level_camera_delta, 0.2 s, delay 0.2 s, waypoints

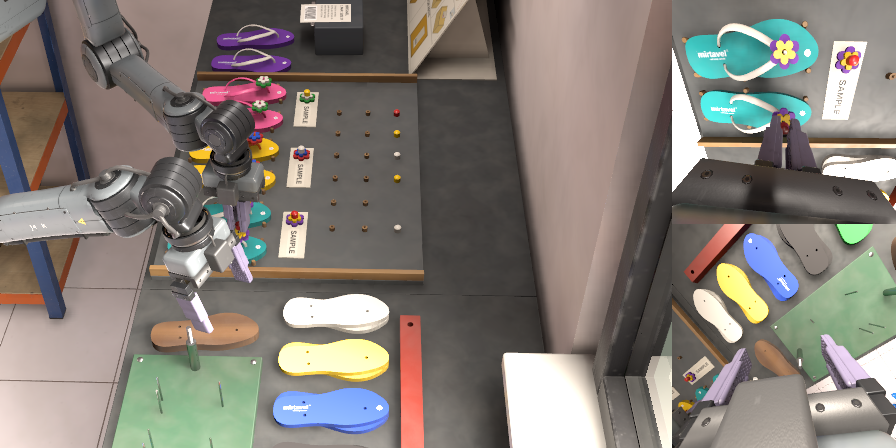R -182 1075 982, 24 97 -5, -49 8 -87, 94. L -189 1196 1276, 0 100 0, 98 0 -21, 11. Base. Camera 2080, -1 69 73, 100 1 0

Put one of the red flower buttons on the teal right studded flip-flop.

R500499500 L500510501500500500489 B500500500
